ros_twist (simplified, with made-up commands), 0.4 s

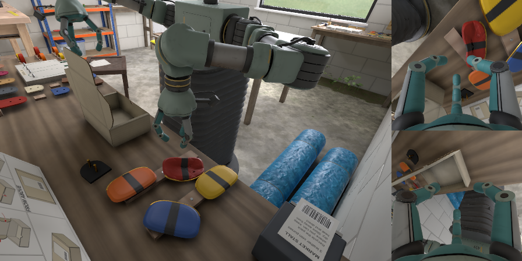R 524 -108 1031, 2 37 -93, -80 -55 -23, 73, tips 0 -44 147, 39 22 147, -39 23 147. L 477 325 890, -1 0 -100, 18 98 0, 43, tips 0 31 146, 25 -15 146, -25 -15 146. Base. Camera 768 664 1242, -59 -55 -59, -71 70 6

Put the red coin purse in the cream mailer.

right_twist: {linear: {x: 0.000, y: 0.000, z: 0.000}, angular: {x: 0.00, y: 0.00, z: 0.00}}
right_gripper: {position: 0.073}
right_thumb: {thumb_x: 0.000, thumb_y: 0.000, thumb_z: 0.000}
right_index: {index_x: 0.000, index_y: 0.000, index_z: 0.000}
right_middle: {middle_x: 0.000, middle_y: 0.000, middle_z: 0.000}
left_twist: {linear: {x: 0.008, y: 0.028, z: -0.019}, angular: {x: -0.14, y: -0.03, z: -0.21}}
left_gripper: {position: 0.074}
left_thumb: {thumb_x: 0.000, thumb_y: 0.044, thumb_z: 0.000}
left_index: {index_x: 0.037, index_y: -0.021, index_z: 0.000}
left_middle: {middle_x: -0.037, middle_y: -0.021, middle_z: 0.000}
cmd_vel: {linear: {x: 0.000, y: 0.000}, angular: {z: 0.000}}
